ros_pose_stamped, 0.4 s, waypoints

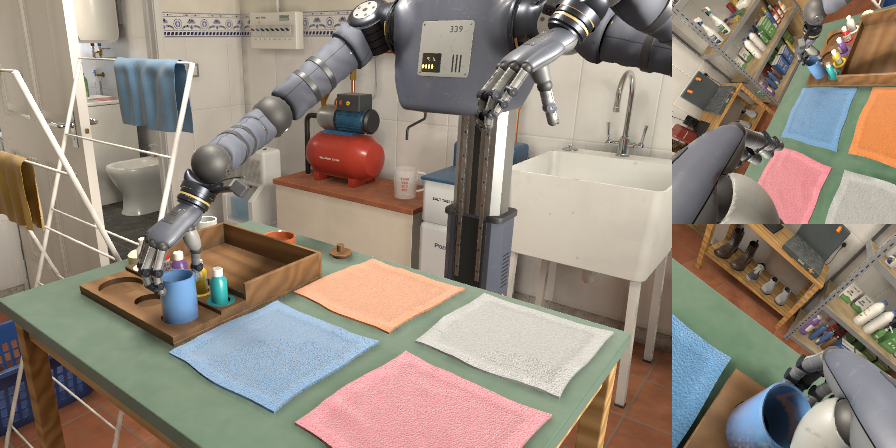R 701 -187 88, 0 0 -100, 100 -1 0, 57, tips 15 11 124, 21 83 125, 4 83 126, -13 77 122, -28 79 109. L 380 281 382, 0 0 -100, -77 64 0, 96, tips 15 12 123, 21 -106 124, 4 -106 125, -13 -107 122, -28 -104 102. Base. Camera 1237 634 507, -73 -61 -32, -64 77 -1
right_pose: {position: {x: 0.7006, y: -0.1872, z: 0.0884}, orientation: {x: -0.712, y: -0.702, z: -0.001, w: 0.001}}
right_gripper: {position: 0.0573}
right_thumb: {thumb_x: 0.0149, thumb_y: 0.0106, thumb_z: 0.1244}
right_index: {index_x: 0.0207, index_y: 0.0828, index_z: 0.1252}
right_middle: {middle_x: 0.0041, middle_y: 0.0831, middle_z: 0.1255}
right_ring: {ring_x: -0.0127, ring_y: 0.0769, ring_z: 0.1219}
right_little: {little_x: -0.0276, little_y: 0.0789, little_z: 0.1091}
left_pose: {position: {x: 0.3800, y: 0.2806, z: 0.3818}, orientation: {x: -0.422, y: 0.906, z: 0.001, w: 0.001}}
left_gripper: {position: 0.0960}
left_thumb: {thumb_x: 0.0150, thumb_y: 0.0120, thumb_z: 0.1231}
left_index: {index_x: 0.0211, index_y: -0.1057, index_z: 0.1242}
left_middle: {middle_x: 0.0040, middle_y: -0.1062, middle_z: 0.1253}
left_ring: {ring_x: -0.0126, ring_y: -0.1069, ring_z: 0.1215}
left_little: {little_x: -0.0281, little_y: -0.1044, little_z: 0.1022}
base: {forward: 0.0000, left: 0.0000, turn_left: 0.000}

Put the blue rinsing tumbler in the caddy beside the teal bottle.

right_pose: {position: {x: 0.7008, y: -0.1889, z: 0.0873}, orientation: {x: -0.712, y: -0.702, z: -0.001, w: 0.000}}
right_gripper: {position: 0.0434}
right_thumb: {thumb_x: 0.0159, thumb_y: 0.0107, thumb_z: 0.1244}
right_index: {index_x: 0.0207, index_y: 0.0818, index_z: 0.1252}
right_middle: {middle_x: 0.0041, middle_y: 0.0821, middle_z: 0.1255}
right_ring: {ring_x: -0.0127, ring_y: 0.0767, ring_z: 0.1219}
right_little: {little_x: -0.0275, little_y: 0.0787, little_z: 0.1091}
left_pose: {position: {x: 0.3797, y: 0.2805, z: 0.3820}, orientation: {x: -0.422, y: 0.906, z: 0.001, w: 0.001}}
